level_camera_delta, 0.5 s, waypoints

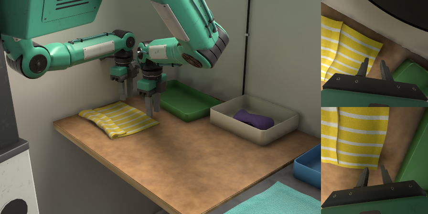R -37 591 1300, 0 100 -1, 56 1 83, 34. L -139 590 1441, 1 100 0, 55 -1 83, 34. Base. Camera 639, -1 41 91, 100 2 0

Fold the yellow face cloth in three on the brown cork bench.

R386505423 L395506414 B500500500
